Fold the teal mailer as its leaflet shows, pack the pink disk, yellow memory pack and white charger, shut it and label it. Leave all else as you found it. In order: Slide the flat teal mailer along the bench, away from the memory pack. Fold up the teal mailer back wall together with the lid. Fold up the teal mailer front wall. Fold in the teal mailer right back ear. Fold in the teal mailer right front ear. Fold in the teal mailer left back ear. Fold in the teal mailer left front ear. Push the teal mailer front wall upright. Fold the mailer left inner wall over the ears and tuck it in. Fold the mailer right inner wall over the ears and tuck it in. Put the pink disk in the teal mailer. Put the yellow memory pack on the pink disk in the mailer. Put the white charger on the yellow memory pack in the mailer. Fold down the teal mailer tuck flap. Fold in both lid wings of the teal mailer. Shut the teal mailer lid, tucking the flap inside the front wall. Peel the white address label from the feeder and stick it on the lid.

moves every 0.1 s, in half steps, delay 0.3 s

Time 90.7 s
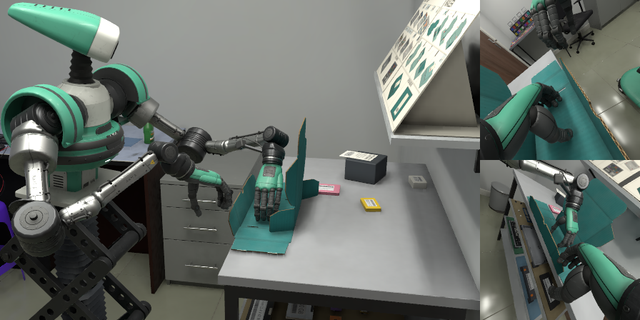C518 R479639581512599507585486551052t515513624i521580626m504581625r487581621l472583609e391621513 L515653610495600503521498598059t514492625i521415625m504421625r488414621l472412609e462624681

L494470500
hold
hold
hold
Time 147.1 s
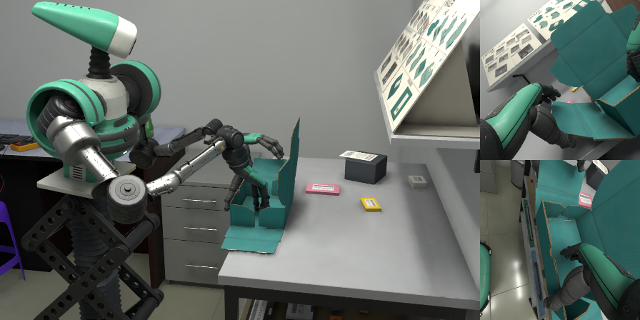C518 R501652611479597484579526555096t516493623i521605624m504607625r487607622l472603603e431620551 L522635667553582478425557533089t515506624i521401625m504402626r487401622l473401605e415645730

L495474438504510511500t500497500
L493480438504510511500
L497488458
L500496483501502502500
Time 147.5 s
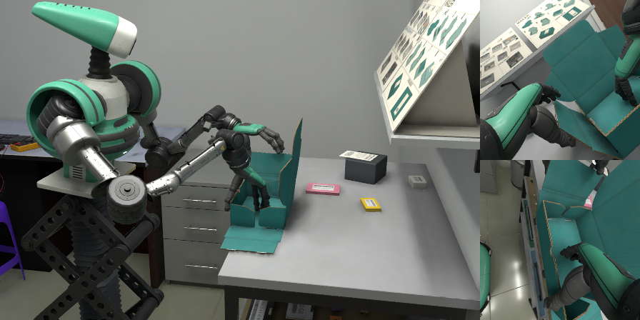C518 R501652611479597484579526555096t516493623i521605624m504607625r487607622l472603603e431620551 L520627655544587477424550541088t515504625i521401625m504402626r487401622l473401605e430645725

hold
Lt501500501
Rm502497502 Lt501502500
hold
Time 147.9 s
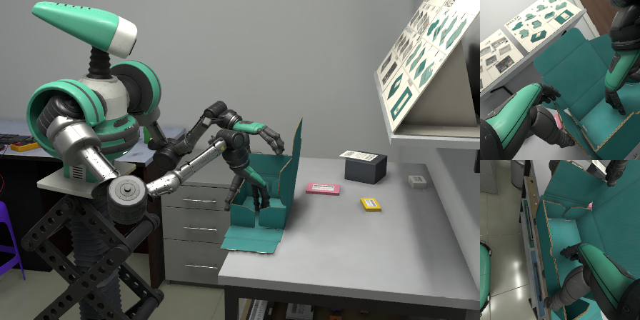C518 R501652611479597484579526555096t516493623i521605624m504607625r487607622l472603603e431620551 L519626649541588477423547544087t514503624i521401625m504402626r487401622l473401605e435645722

Lt501503500i501497500m500498500r500509500l500504502
Lt501505499i502495499m501495500r501541488l502527505
Lt501506499i502494499m502493500r502556465l506554490
Lt501505499i502496499m502494500r502546449l507556462
Ll504533453
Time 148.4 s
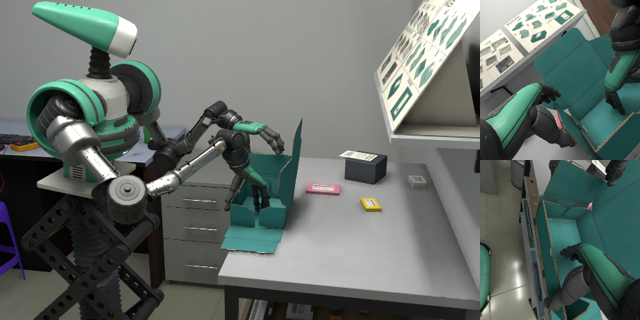C518 R501652611479597484579526555096t516493623i521605624m504607625r487607622l472603603e431620551 L519626649541588477423547544091t514506624i522399625m504401626r487406622l473403606e434645722

Lr501504477l500507467
Lt502501500l500499488
Lt502501500r500499496
L504496509t501492502i500504501m500504500l501499496
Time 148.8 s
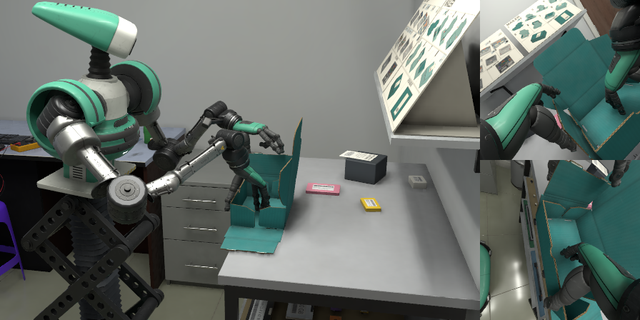C518 R501652611479597484580526555096t516493623i521605624m504607625r487607622l472603603e431620551 L519626649541588477423547544096t514512623i524396625m506394626r490460572l479463569e434645722

L513486538499498496500t501488502i500509501m500509500
Rm501497501 L520480563498500494500t500489501i500510500m500511500l500499497
L519484565501512497500t500489500m500511500
Rm501496501 L515492554504528500500t500490500i500502498m500511500
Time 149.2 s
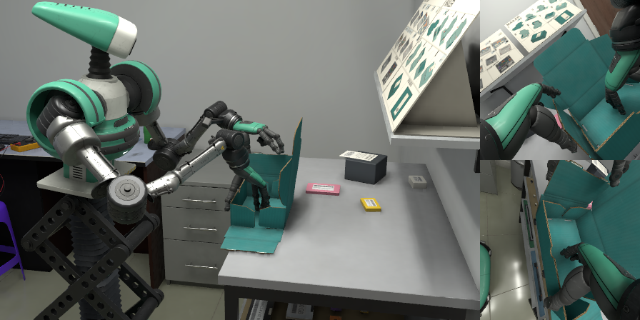C518 R501652611479597485580526555096t516493623i521605624m504607625r487607622l472603603e431620551 L520625651541588476424547544096t515509624i524400626m506396626r490460567l479461561e434644724

L512502542507544502500t500489500i500505499m500512500e508458564
L510506537508552503500t500489500i500510500m500512500e517456554
L511506532508556503500t500497500i500511500m500505500e526458539
L511508532509558505500t500497500i500504500m500505500e537462522
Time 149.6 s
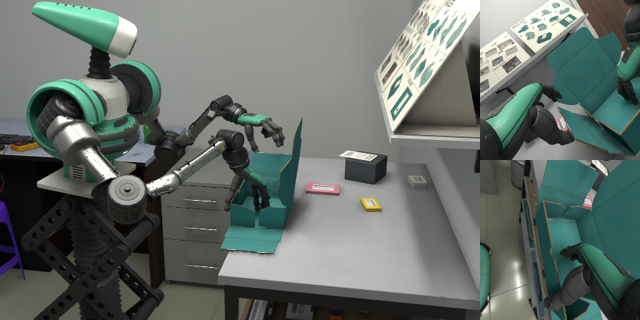C518 R501652611479597484579526555096t516493623i521605624m504607625r487607622l472603603e431620551 L523622663540587473429548551073t515497625i524408626m506408626r490460566l479461560e433639734

L511508532509556505500t500498500i500504500e546468508
L508508531506556504500t501495499i500502499m500504499r500500499
L508506531508558503500t500501500i500501500m500501500
L510506531509558505500t500498500i500502500m500501500
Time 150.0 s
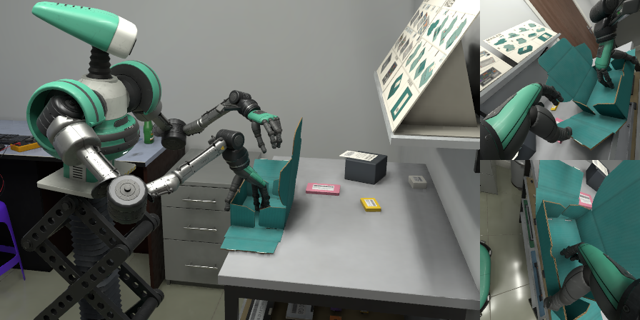C518 R501652611479597484579526555096t516493623i521605624m504607625r487607622l472603603e431620551 L525624671525590465454543578055t515489625i524418626m506418626r490460566l479461560e439630742

L510508531509556505500t500501500i500501500m500499500
L511512534508552503500t500499500i500501500
Rm502496502 L515522548507540502500
L516538558505526502500
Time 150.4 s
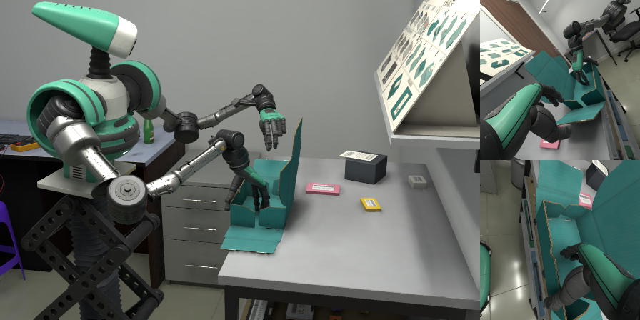C518 R501652611479597484579526555096t516493623i521605624m504607625r487607622l472603603e431621551 L525625679504593462495538592050t515486624i523420626m506421625r490460566l479461559e454622739

L513560555503512503500
L511574539
L505584517502500499500
L503578503
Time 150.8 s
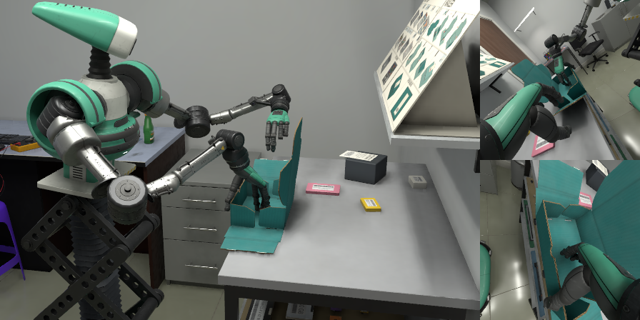C518 R501652611479597484579526555096t516493623i521605624m504607625r487607622l472603603e431621551 L528631689493594466519535592050t515486624i523421625m506421625r490460566l479461559e460618737

L502546499
hold
hold
Rm501495502
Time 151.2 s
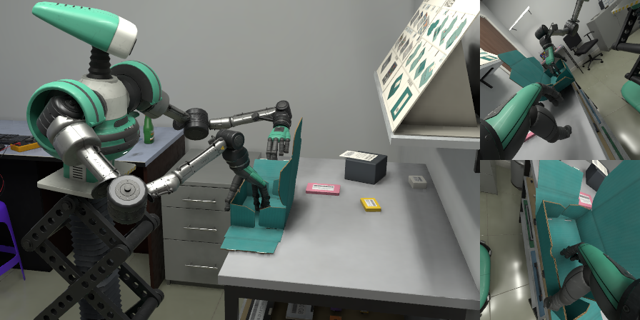C518 R501652611479597484579526555096t516493623i521605624m504607625r487607622l472603603e431621551 L528646693493594466519535592050t515486624i523421625m506421625r490460566l479461559e459620736

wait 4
Rm501495501
hold
hold
hold
L499500498
